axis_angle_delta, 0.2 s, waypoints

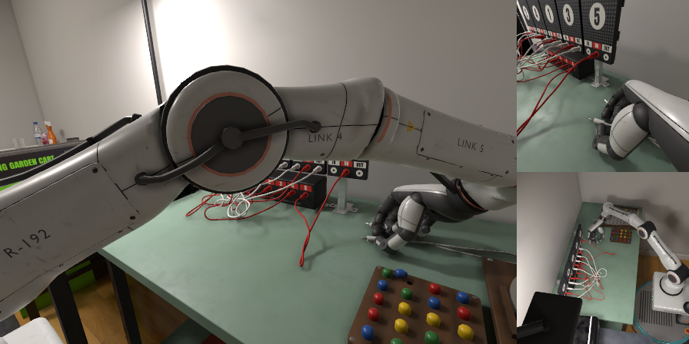R 673 -297 778, -19 48 -86, 93 38 1, 4, tips 25 48 154, 25 85 156, 9 62 105, -14 57 94, -31 55 85. Base. Camera 131 -386 1097, 77 58 -28, 59 -81 -6

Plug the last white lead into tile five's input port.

position: 0.0 0.1 -0.3; rotation: 0.93 -0.21 0.29 0.2; gripper: 0.6; thumb: -0.2 -0.2 0.1; index: 0.0 0.4 0.1; middle: 0.0 0.0 0.1; ring: 0.0 0.0 0.0; little: 0.0 0.0 0.0
base: 0.0 0.0 0.0
